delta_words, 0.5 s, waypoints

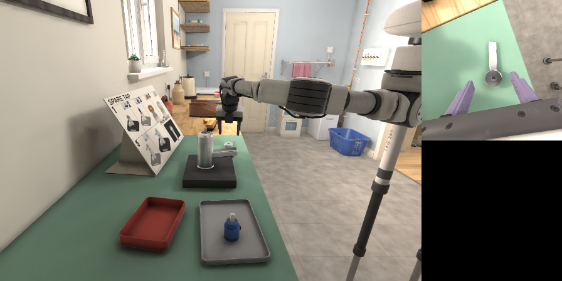R 84 304 959, 4 94 33, 99 1 -13, 68. Camera 383, 0 34 94, 100 -1 0

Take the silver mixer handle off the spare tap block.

R left 1 down 9 near 1 tipaway 24 cw 1 tipright 3
